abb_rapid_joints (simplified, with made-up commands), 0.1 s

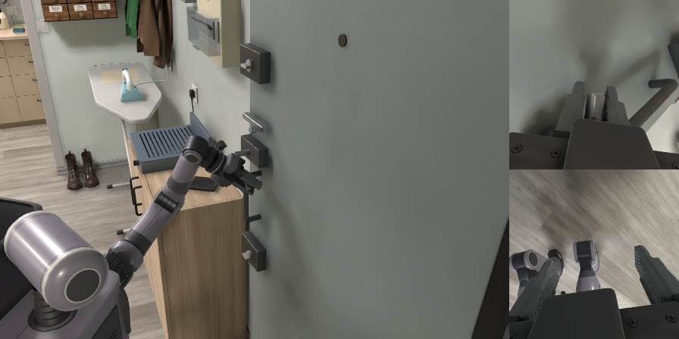R joints 121 55 -100 113 -67 98 -122, 377 -251 837, 0 0 -100, 0 -100 0, 94. L joints 145 78 -85 100 76 -107 -84, 382 515 1079, 72 30 -63, -69 19 -69, 25. Torso joints 125. Camera 676 -626 1752, -22 86 -46, 97 25 1
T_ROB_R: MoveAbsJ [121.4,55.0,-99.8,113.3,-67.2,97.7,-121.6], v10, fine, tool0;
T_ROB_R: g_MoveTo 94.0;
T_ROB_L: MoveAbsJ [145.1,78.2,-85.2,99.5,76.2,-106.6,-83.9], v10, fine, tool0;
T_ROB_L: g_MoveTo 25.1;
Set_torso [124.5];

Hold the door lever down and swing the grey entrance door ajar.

T_ROB_R: MoveAbsJ [121.5,55.0,-99.7,113.4,-67.1,97.8,-121.5], v10, fine, tool0;
T_ROB_L: MoveAbsJ [146.7,81.1,-82.3,109.6,78.1,-108.4,-82.0], v500, fine, tool0;
T_ROB_L: g_MoveTo 0.0;
